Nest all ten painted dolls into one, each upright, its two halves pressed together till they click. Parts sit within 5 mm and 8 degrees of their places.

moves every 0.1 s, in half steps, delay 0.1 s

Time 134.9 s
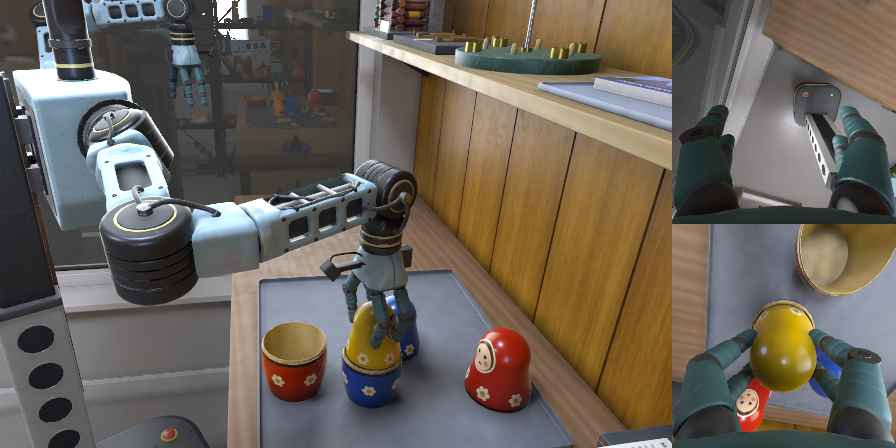C524 R517613407500600500456500590050t519466630i519533631m481532631r481466631e451561369 L403562588500600500558500418112t519566631i519434631m481434631r481566631e328518581

R497504500
hold
hold
Rt500507499i500489498m500489498r500511498
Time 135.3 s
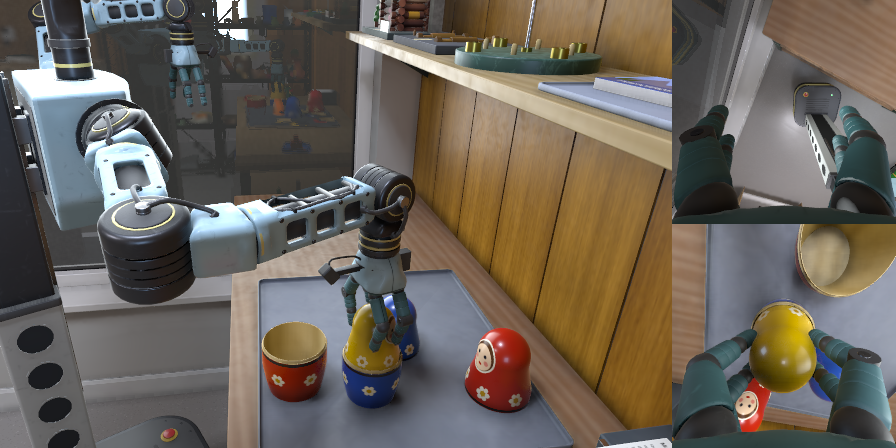C524 R517613407500600500456500590051t519465630i519533631m481532631r481466630e451561369 L403562589500600500558500418112t519566631i519434631m481434631r481566631e328518581

Rt499500500i500499500m500501500r500499500
R500502500t500498500i500502500m500502500r500498500
R500498500t500496500i500504500m500504500r500496500
R500482500t500490500i500511500m500512500r500491500
R503464503t500487500i500515500m500514500r500488500
R513442509t499492500i500511500m500510500r500492500
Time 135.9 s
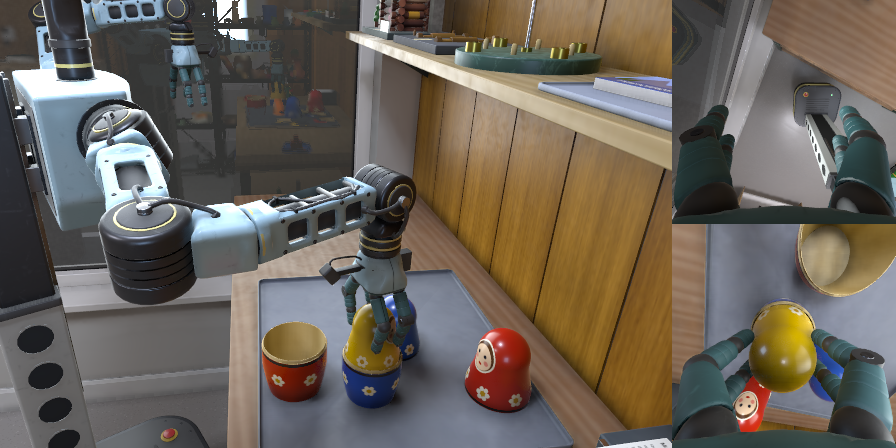C524 R517613407500600500456500590061t519460630i519538631m481537631r481461631e451561369 L403562589500600500558500418112t519566631i519434631m481434631r481566631e328518581

R525430520t499498500i500504500
R548444545
R563472570
R560512591
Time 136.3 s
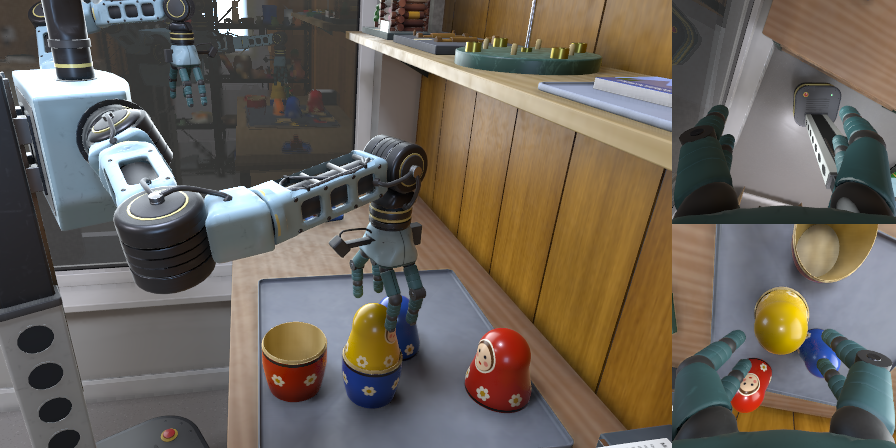C524 R521603411500600500456500590078t518452631i519547631m481546631r481453631e457558371 L403562588500600500558500418112t519566631i519434631m481434631r481566631e328518581

R543540600
R519552597
R501552583
R492542564
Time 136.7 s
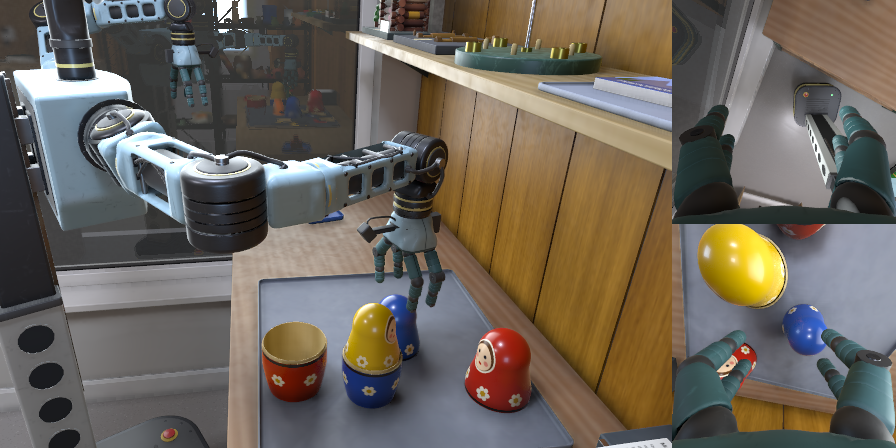C524 R531607427499600499456500590078t518453631i519547631m481546631r481453631e470551380 L403562589500600500558500418112t519566631i519434631m481434631r481566631e328518581

R492532544
R494520524
hold
hold
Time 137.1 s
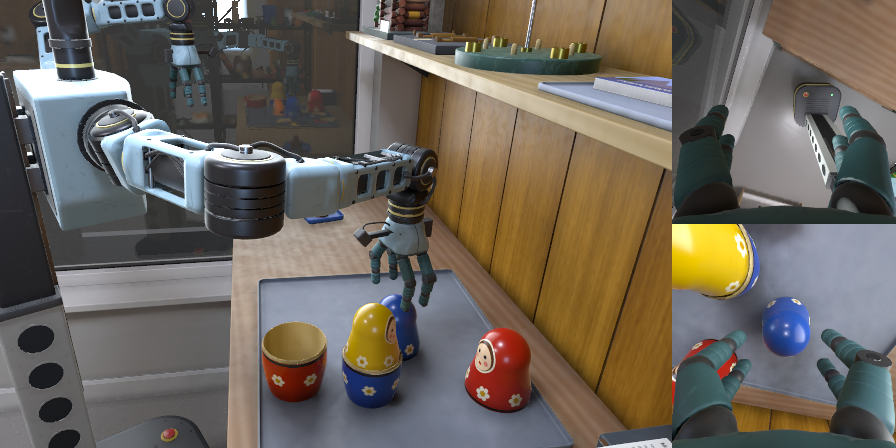C524 R530614436500600500456500590078t518453631i519547631m481547631r481453631e474550385 L403562589500600500558500418112t519566631i519434631m481434631r481566631e328518581

hold
hold
R497498500
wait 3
R497512500
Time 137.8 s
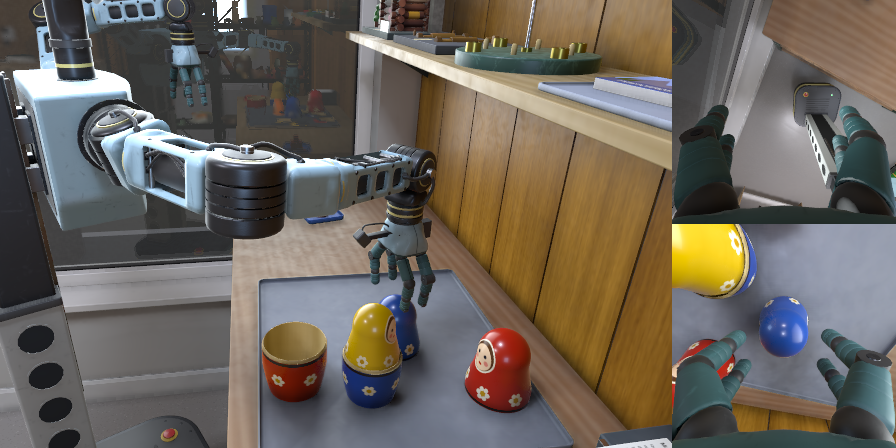C524 R530614437500600500456500590078t518453631i519547631m481547631r481453631e474551385 L403562589500600500558500418112t519566631i519434631m481434631r481566631e328518581

R497526500
R497546500
R499560499
R499562499
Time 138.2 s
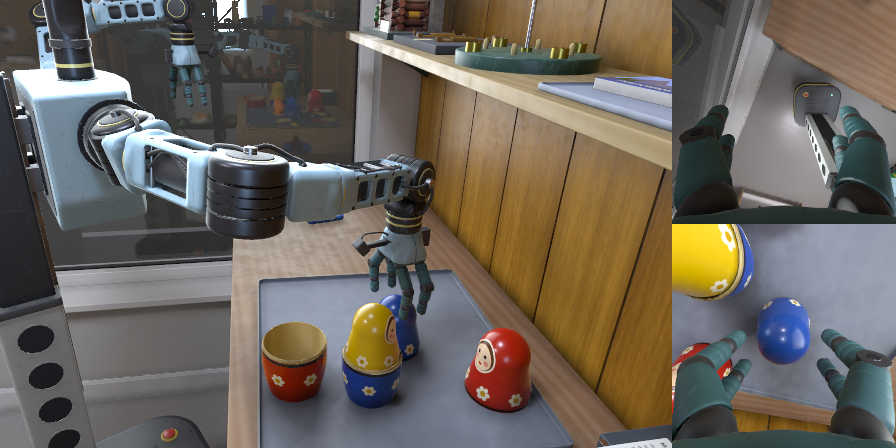C524 R530619437500600500456500590078t518453631i519547631m481547631r481453631e475551385 L403562589500600500558500418112t519566631i519434631m481434631r481566631e328518581

R499552499
R497536500e506498508
R496524499
hold
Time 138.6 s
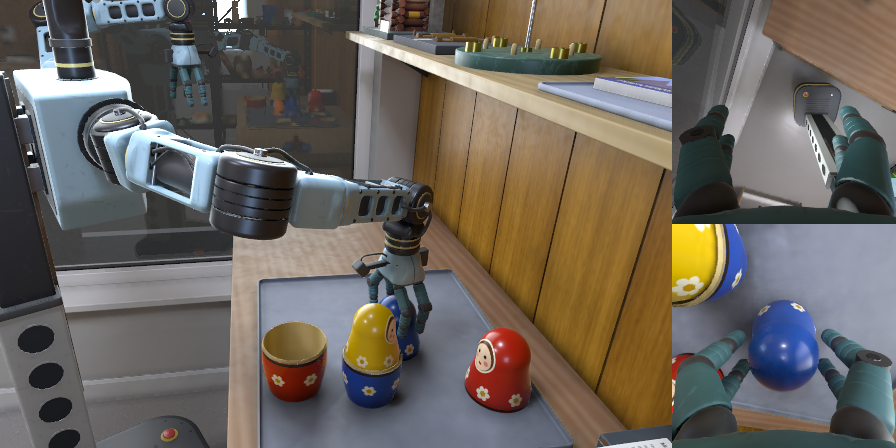C524 R530628437500600500456500590078t518453631i519547631m481546631r481453631e476552386 L403562589500600500558500418112t519566631i519434631m481434631r481566631e328518581

hold
hold
hold
Rt500512500i500489500m500489500r500506500
hold
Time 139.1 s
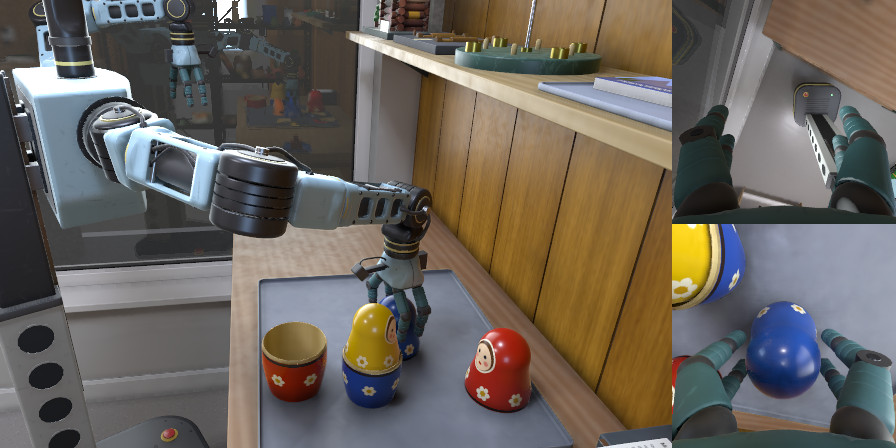C524 R530629437500600500456500590073t518456631i519545631m481545631r481454631e476552387 L403562589500600500558500418112t519566631i519434631m481434631r481566631e328517581

Rt500506500i500495500m500494500r500506500
Ri500495500m500501500r500506500
Ri500501500m500501500r500506500
Rt500506500i500493499m500491500r500507500
Rt500515499i500479497m500477497r500519498
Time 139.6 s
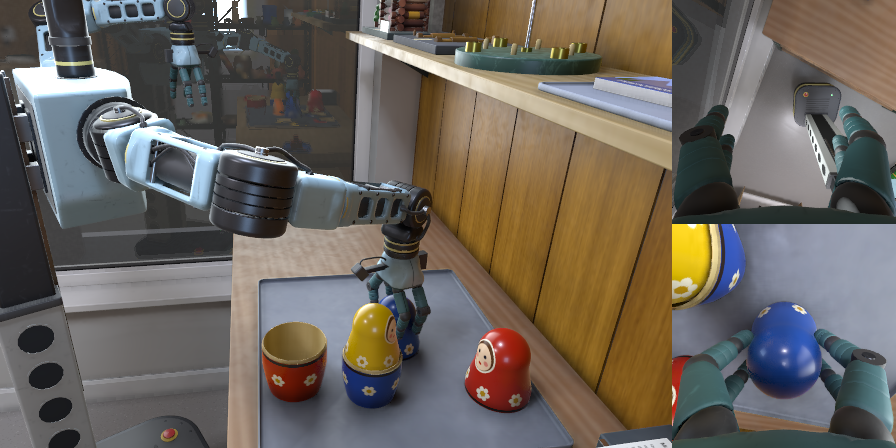C524 R530629437500600500456500590061t518462631i519539631m481540631r481461631e476552387 L403562589500600500558500418112t519566631i519434631m481434631r481566631e328517581

Rt500522496i500467492m500465492r500531493
R499490499m500467492
R499476499t500518497i500473494m500472494r500526495
R496452499t500514498i500477496m500476496r500522497
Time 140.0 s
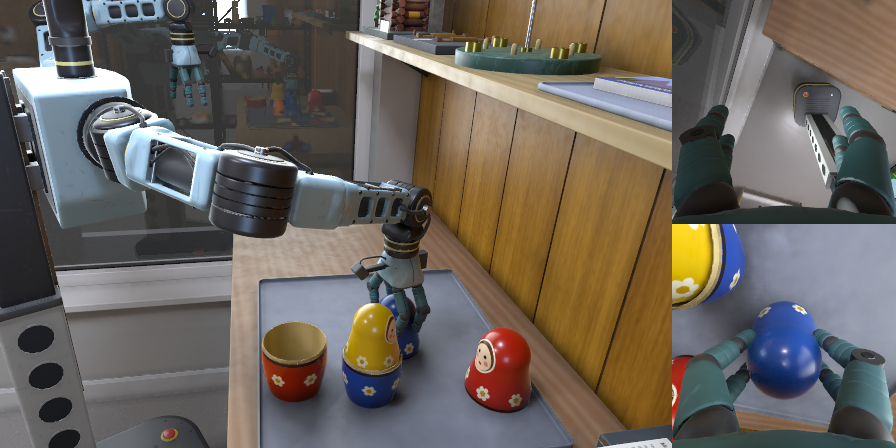C524 R530629437500600500456500590057t519464631i519537631m481538631r481463631e476552387 L403562589500600500558500418112t519566631i519434631m481434631r481566631e328517581

R494430497t500512498i500480496m500479496r500519497
R488408495t499511499i500483498m500481498r500517498
R481390491t499510499i500484498m500483498r500516498
R474380484r500515498
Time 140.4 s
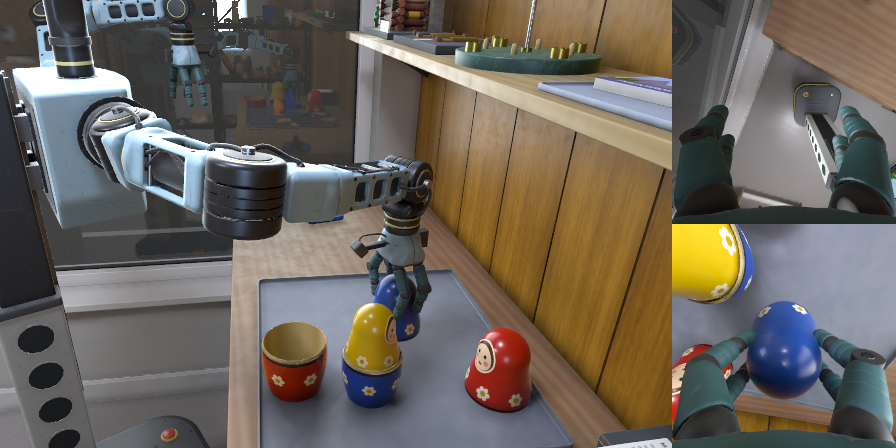C524 R529616436501600500456500590058t519463631i519537631m481539631r481462631e474551384 L403562589500600500558500418112t519566631i519434631m481434631r481566631e328517581

R467378477i500484498
R459384465e472508474
R453392451e465516470
R451408432e461528469 Le501502499
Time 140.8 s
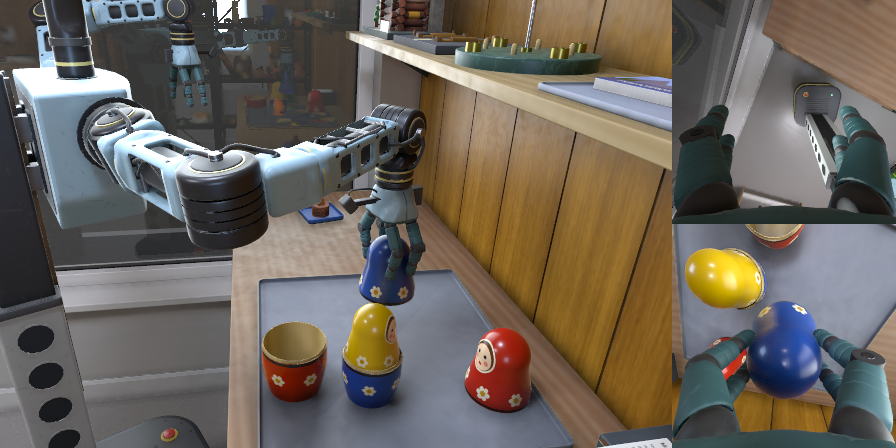C524 R523595432501600500456500590058t519463631i519537631m481539631r481462631e469551379 L403562589500600500558500418112t519566631i519434631m481434631r481566631e328517581

R456428412
R468456402
R485486401
R499508419
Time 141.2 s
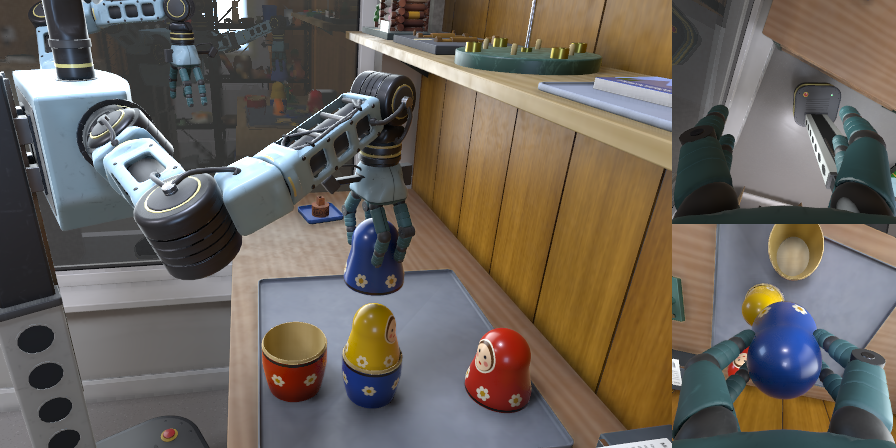C524 R516584415501600501456500590058t519463631i519537631m481539631r481462631e459558372 L403562588500600500558500418112t519566631i519434631m481434631r481566631e328518581

R504520443
R503520467
R501512484
hold
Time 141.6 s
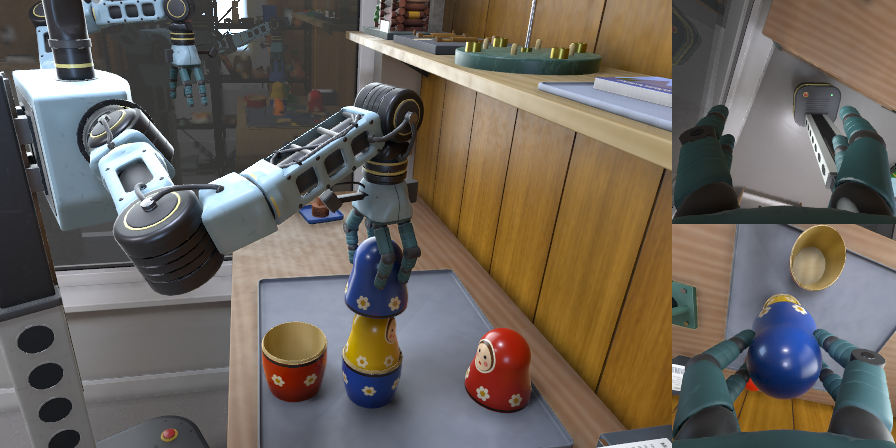C524 R517587407500600500456500590058t519463631i519537631m481539631r481462631e456559371 L403562589500600500558500418112t519566631i519434631m481434631r481566631e328518580

hold
hold
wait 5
R496514499
R496532499
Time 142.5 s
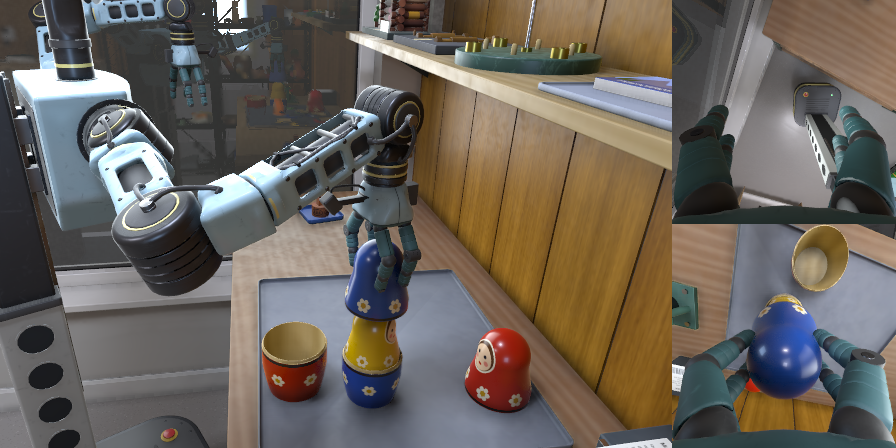C524 R517588407500600500456500590058t519463631i519537631m481539631r481462631e455560371 L403562589500600500558500418112t519566631i519434631m481434631r481566631e328518581

R494558497
R497574497
R497580497
R497576500
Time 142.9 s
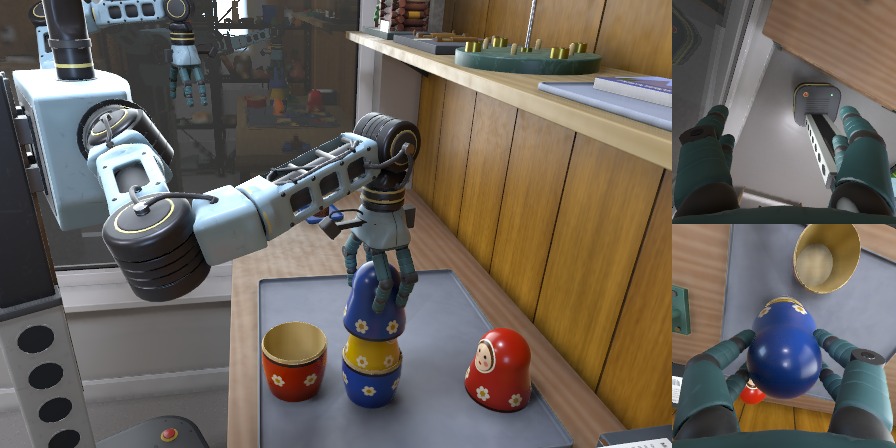C524 R517599407500600500456500590058t519463631i519537631m481539631r481462631e452561369 L403562589500600500558500418112t519566631i519434631m481434631r481566631e328518581

R497560500
R497544500
R497530500
R497522500
